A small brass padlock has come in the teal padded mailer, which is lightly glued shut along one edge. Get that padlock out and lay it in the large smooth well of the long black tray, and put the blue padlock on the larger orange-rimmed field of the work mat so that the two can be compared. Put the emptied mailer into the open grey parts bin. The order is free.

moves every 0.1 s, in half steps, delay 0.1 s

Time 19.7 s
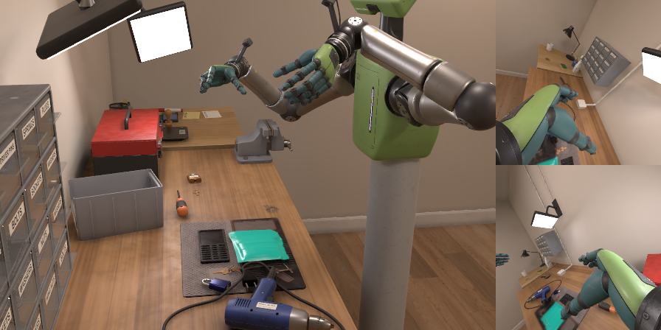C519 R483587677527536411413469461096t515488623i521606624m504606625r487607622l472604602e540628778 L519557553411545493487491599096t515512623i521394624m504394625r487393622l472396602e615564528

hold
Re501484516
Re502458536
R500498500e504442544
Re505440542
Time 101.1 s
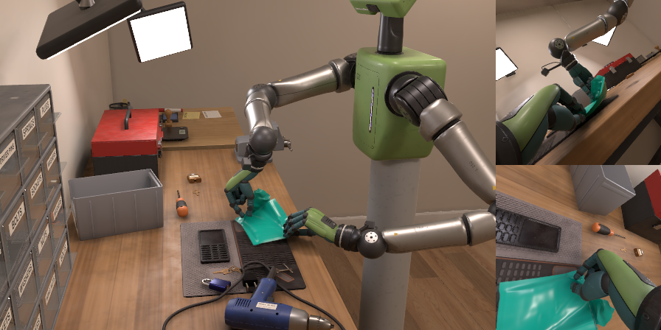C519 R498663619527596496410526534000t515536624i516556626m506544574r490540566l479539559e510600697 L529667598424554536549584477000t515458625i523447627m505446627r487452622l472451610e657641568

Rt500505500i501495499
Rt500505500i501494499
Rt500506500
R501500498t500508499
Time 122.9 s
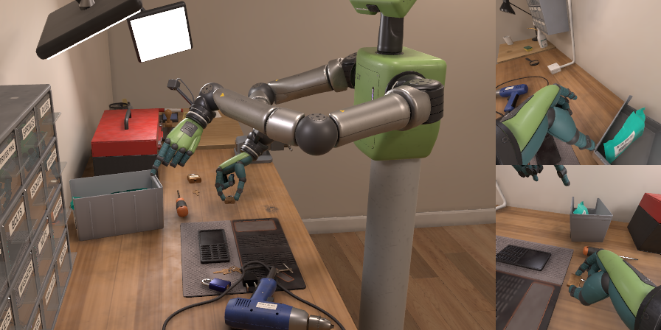C519 R487657634500585447400500500012t516528624i515565625m507545562r490543556l478542550e510610743 L447620594446583509517500599062t515505625i515401625m507457574r490460566l478461560e545591557

R490490454500522500500 L556524417499510502500t500496501i500506501m499500500r500499500l500500499
R490494452500524500500 L554522418500510500500t501490501i501513501m500500498r500499498l500500498
R489498446500524500500 L554522416502510501500t500502499i500494498m500500501r500500501l500500501
R490504442500524500500e499502414 L554524416502510501500t500498498i500495497l500500501e591500439
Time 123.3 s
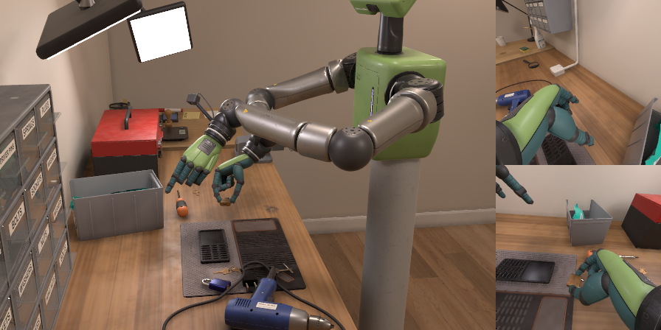C519 R485656625492585447401500515012t516528624i515565625m507545562r490543556l478542550e509611731 L457624578445583513524500597049t515499626i515413628m506457573r490459565l479461559e558592545

R490508442500526500500e497482410 L554524418500510500500t499500498i499492497e593494448
R488508440500528500500t501517495i503483495e498466406 L556526420500510500500t500495499e593496455
R486508439500528500500t501520494i503481494e504462403 L557530422502510501500t500493500i500505499e592496462
R486508439500528500500t501522493i504479493e516480404 L555532424502510501500t500497500i500502500
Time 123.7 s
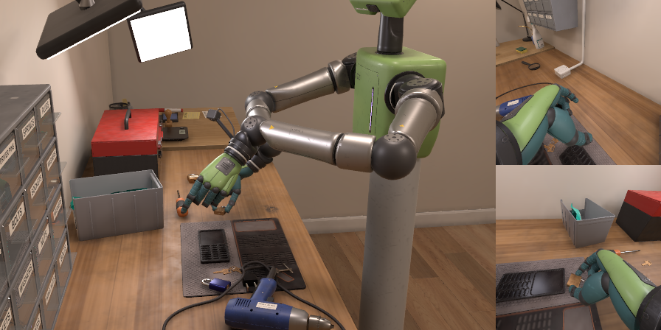C519 R481657610481585450407500536012t516528624i515566625m507545562r490543556l478542550e509607707 L471631558446582518532500595046t515494625i515410626m506457574r490459566l479461560e583592532

R486510439500526500500t502525491i504476491 L556536427500510500500t500497500i500505500
R489514446500524500500 L556540430500510500500t500498500i500503500
R489516453500520500500t502526491i504474491 L557542432500510500500
R493520468500514500500 L555544436500510500500t500498500i500503500
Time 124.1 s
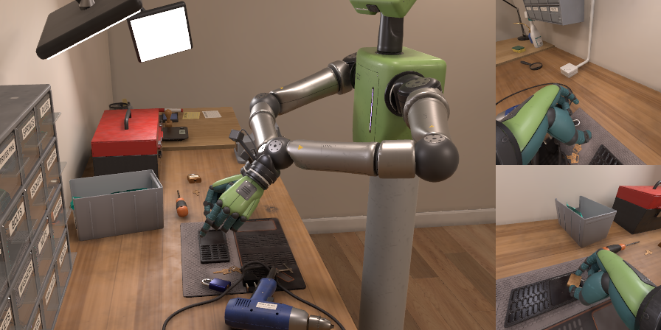C519 R478660599473585454414500551012t516529624i515566625m507545562r490543556l478542550e514607692 L481638544447582522538500592040t515491625i515415626m506457574r490459566l479461560e597591528

R494524481 L551544441500508500500t500498500i500504500
R495526489500502500500t503522493i502478492 L539548454500506500500t500498500
R499524494t503515496i500485495r500501500 L526550469t500497500i500503500
R500520497t503511497i499488496 L511556484500502500500
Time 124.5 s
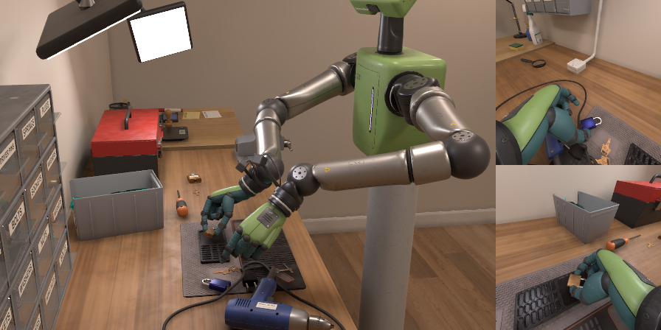C519 R477665594470585456418500557012t514529624i517565626m507545562r490543556l478542550e519610684 L492649531449582525544500590036t515488625i515419626m506457574r490459566l479461560e611589527

R500514500t503512497i500489497 L502554494t501493499i501508499m500500499r500500499l500500499
L497534500t500500499i500501500m500499500r500501500l501500500
Rt502516496i502486496 Lt500500499
Rt502518495i503483495 Lt500502500
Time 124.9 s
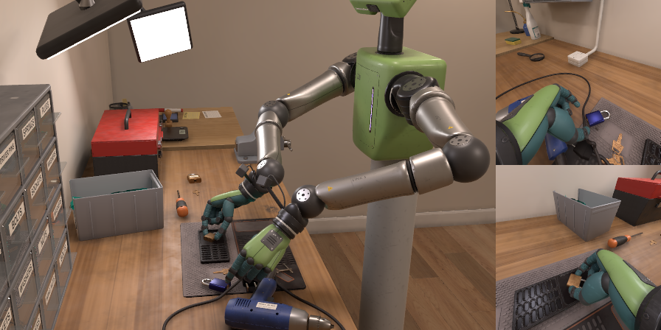C519 R477667594470585456418500557013t516527624i515566625m507545562r490543556l478542550e519610683 L493658530449582526545500589028t515483624i516424625m506457574r490460566l479461559e610591527

Rt502521494i503481494
Rt502523492i503478492 Lr500499500
Rt503526491i504476491 L500500500
Rt501513497i502488497 L492504504
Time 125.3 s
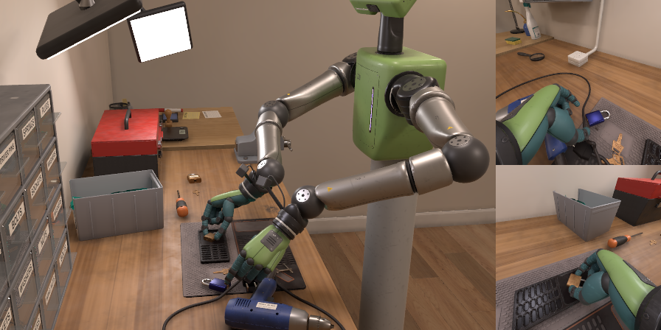C519 R477667594470585456418500557012t516528624i515565625m507545562r490543556l478542550e519610683 L493658530449582526545500589032t515486624i515421626m506456574r490460566l479461559e610591527

R500504500t500499500i501500500 L476512513498498499500
R500502500i499501500 L466520518498498496500
R500500500t499498500i499502500 L466526518498498496500
Rt500498500i500502500 L475526512498498496500t500497500i500503499m500501500e462512505
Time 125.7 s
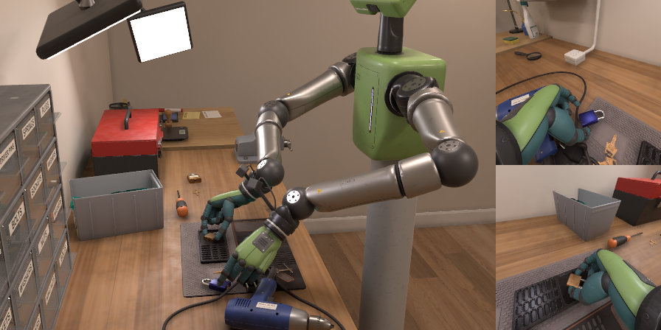C519 R477667594470585456418500557015t516526624i516568626m507545562r490543556l478542550e519610683 L487662533450583524544500590032t515486624i515421626m506456574r490460566l479461560e603595528

R500498500t500497500i500502500 L482526509t500492500i500508499m500501498r500500498l500500499
R500486503t500494500i500507500m500499504r500498504l501498502 L487522505t500496500i500504500m500501500r499500500l499500500
R501466506t499495500i499505500m500498507r500499503l501498505 L496518502t500491499i501509499m500500499r500500499l500500499
R503454517499498502500t499496500i499504500m500499508r500498507 L499510502t499500500i500501500m500500501r500500501l500500501
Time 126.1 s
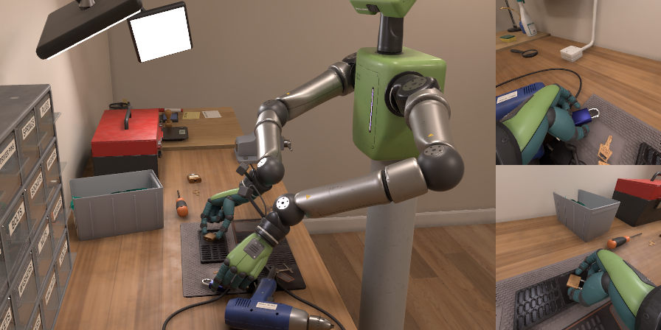C519 R477665594470585456418500557021t516522624i516572626m507544564r490542557l478540551e519609684 L485667534451584524543500590024t515480624i515426625m506457573r490460566l479461559e598596528

R507452529499492502500t499497500i499502500m500499507r500499504l500501504 Lt500497500i500504500
R509452550496484502500t500496500i500504500m500500505r500500504l500500504 Lt500498501i499502501
R511454568493478503500t500496500i500504500r500500502l500499504e452468603 L500500500
R512458581493476503500t500496500m500501502r500500502l501499503e457456614 Lt500496500i500505500
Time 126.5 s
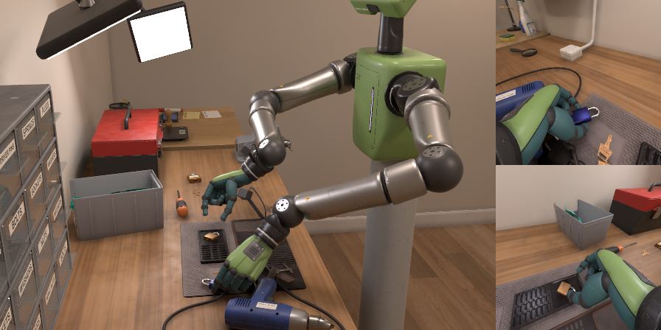C519 R479653605473583451412500548028t515517624i515577626m507543573r490541563l478540558e510602700 L485667535451584524543500590018t515477625i515430626m506457574r490460566l479461560e598597529

R511462586493478503500t500495500i500504500r500500502e468460616 Lt500494500i500506500
R510466590493482503500i500504500r500500502 Lt500498499i500503499
R508472593493484503500t500496500i500505500r500499501 Lt501486496i502513496m500499499r500500498l500500498
R506476592491488503500t500497500r500499501 L498498499t502475492i504524491m500500497r500500497
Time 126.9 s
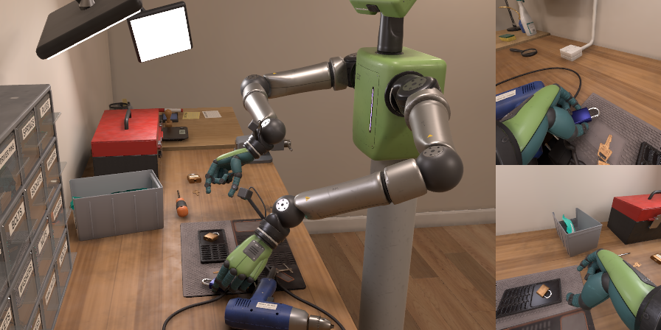C519 R481645624479579443406500535035t515513624i515581626m507544574r490541565l479539559e505596725 L485667535451584524543500590016t515476624i515433625m506457574r490460566l479461560e598597529

R506478592491490503500t500496500i500504500 L497488500t501479494i503519494l501500497
R507478595493490503500t500496500i500504500 L497476505t501485496i502514496m500500497r500500497l501499497
R507476595493492503500t500496500i500504500 L499464509i501514496m500500497r500500497
R507476595492492501500t500495500i500504500 L499454512m500500497l501500498
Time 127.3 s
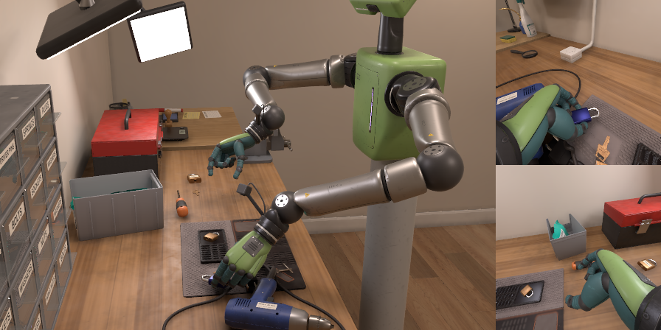C519 R483641641481576438404500529041t515509625i515586626m507544574r490540566l479539559e507594744 L484664535451584524543500590015t515475624i516433625m506457571r490460563l479460556e598596528

R505478594492490501500 L502446518t502482495i502518495m500500497r500500497l500500498
R505484574494492501500 L505456518t502478494i503521494m500500497l500500498
R502492536 L503478509t503475493i504524492m500500497r500500497l500500498
Lt503472491i504527490m500500497r500499497l500499498
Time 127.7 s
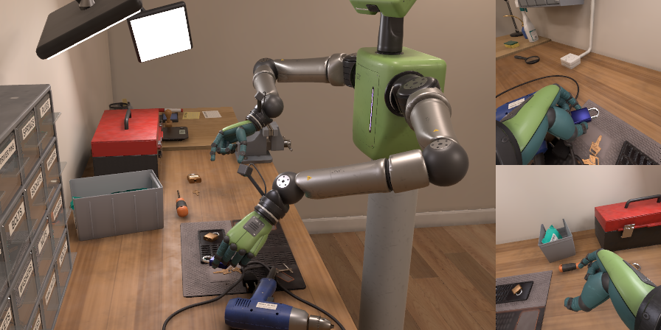C519 R484636659484572433403500524047t515505625i515589626m507544574r490540566l479539559e516591768 L485654539451584523543500590015t515474624i515433625m506457567r491460560l479460554e600594528

L498502499t504470489i505529488m500500497l500499498
R500500500 Lt504468488i506531487m500499498r499499498
Lr499499499l500499499
L501498506m500498499
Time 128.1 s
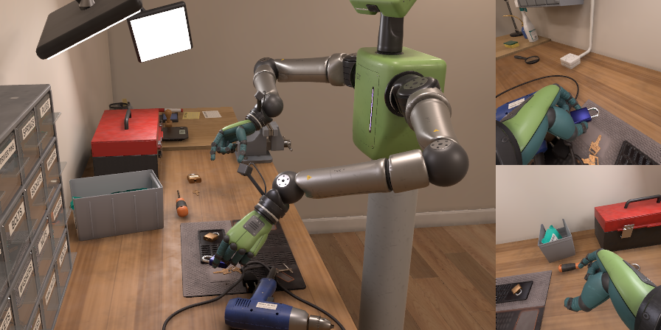C519 R484636658484572433403500523047t515505625i515589626m507544574r490540566l479539559e516591769 L485654539451584523543500590014t515474624i515433625m506456563r490459557l479459552e600593528

R500500500 L510492541500496503500
L519488577502494504500r500498499
L522488594502494504500
L522488598502492504500e478508504
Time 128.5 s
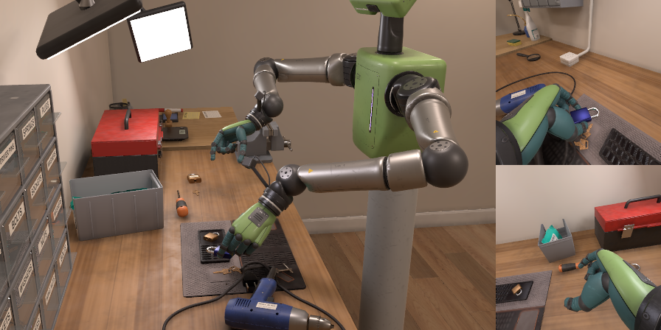C519 R484636658484572433403500523047t515505625i515589626m507544574r490540566l479539559e516591769 L487652550449583523541500591015t515474624i515433625m506455563r490457556l478458551e600594528

L523492599502492504500e468512507
L525498600500492503500e460520511
L528506600500490500500e450530516
L528510600500490500500e441536522
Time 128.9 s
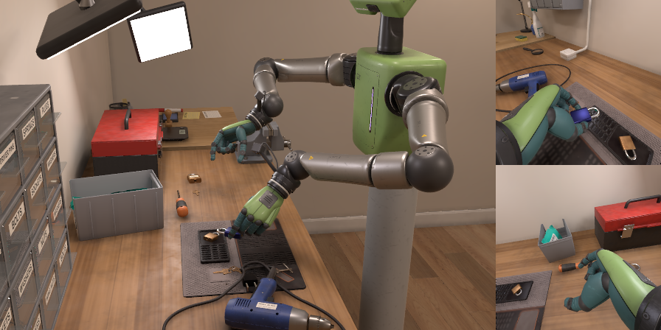C519 R484636658484572433403500524047t515505625i515589626m507544574r490540566l479539559e516591769 L493651571445581520535500594015t515474624i515433625m506455563r490457556l478458551e594597529

L529514601500490500500e432542531
L531518602501490498500e426548539
L530518604500490497500e421552550
L529518598498490499500e423554558
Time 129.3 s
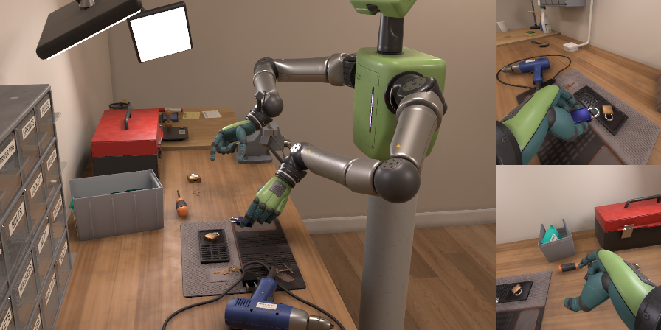C519 R484636658484572433403500524047t515505625i515589626m507544574r490540566l479539559e516591769 L500655596444581515526500597015t515474624i515433625m506455563r490457556l478458551e575609539

L526520592498492499500e430552561
L523524579500492497500e443550560
L518532559e464542548
L511538537500498500500e483532532
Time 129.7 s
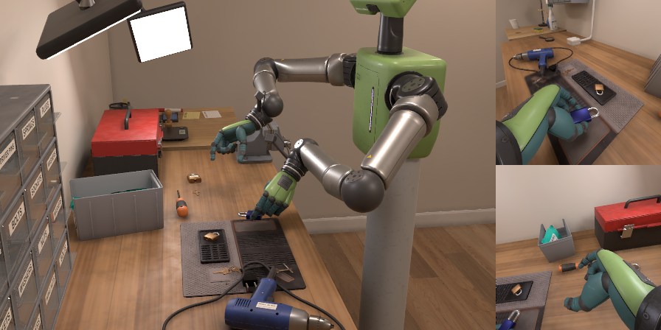C519 R484636658484572433403500524047t515505625i515589626m507544574r490540566l479539559e516591769 L505659612444582512521500598015t515474624i515433625m506455563r490457556l478458551e564618549

L507538522e493524520
L502532514e498518513
L501524506e501510506
L500514503
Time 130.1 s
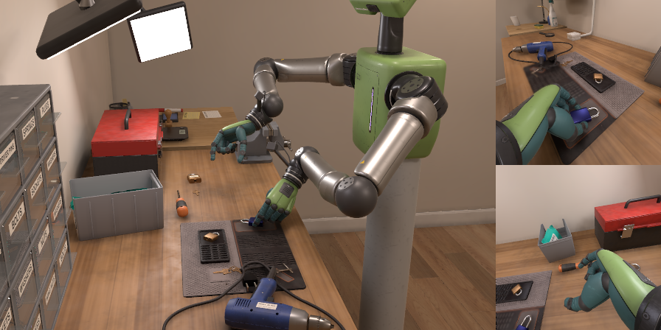C519 R484636658484572433403500524047t515505625i515589626m507544574r490540566l479539559e516591769 L506667616444582511520500598015t515474624i515433625m506455563r490457556l478458551e562624555

L500506500
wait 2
L500504500t501484495i503517495
L500502500t499500500i500501500
L500500500t500501500i500499500
Lt500501500i500498500
L500498500t500501500i500498500
